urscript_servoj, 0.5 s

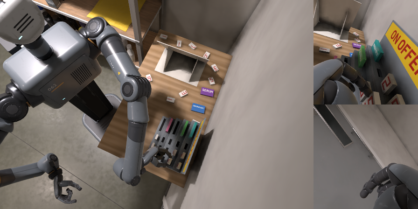R joints 42 83 -123 105 -62 -86 -122, 421 -368 116, 87 44 -21, 47 -87 14, 23, tips 16 19 123, 26 74 125, 6 44 75, -13 40 67. L joints 97 9 -112 55 -107 97 29, 631 56 198, 79 31 -53, 46 -87 18, 13, tips 15 -26 123, 25 -66 124, 6 -45 63, -14 -43 56. Torso joints 779. Base. Camera 614 0 1145, -21 22 -95, 72 69 0
servoj([0.7326, 1.4494, -2.1393, 1.8308, -1.0813, -1.5011, -2.1211]) # right
rq_move(193) # right
set_thumb([0.016, 0.019, 0.123]) # right
set_index([0.026, 0.074, 0.125]) # right
set_middle([0.006, 0.044, 0.075]) # right
set_ring([-0.013, 0.040, 0.067]) # right
servoj([1.6981, 0.1528, -1.9591, 0.9536, -1.8710, 1.6972, 0.5049]) # left
rq_move(221) # left
set_thumb([0.015, -0.026, 0.123]) # left
set_index([0.025, -0.066, 0.124]) # left
set_middle([0.006, -0.045, 0.063]) # left
set_ring([-0.014, -0.043, 0.056]) # left
set_torso([0.779])
set_base([0.000, 0.000, 0.0000])

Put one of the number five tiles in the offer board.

servoj([0.7323, 1.4490, -2.1395, 1.8291, -1.0824, -1.5012, -2.1190]) # right
rq_move(192) # right
set_index([0.025, 0.074, 0.125]) # right
set_middle([0.006, 0.044, 0.074]) # right
servoj([1.6722, 0.1246, -1.9735, 0.8997, -1.8929, 1.6757, 0.4949]) # left
rq_move(255) # left
set_thumb([0.018, -0.033, 0.122]) # left
set_index([0.025, -0.059, 0.122]) # left
set_ring([-0.013, -0.042, 0.056]) # left
set_base([0.000, 0.000, -0.0003])
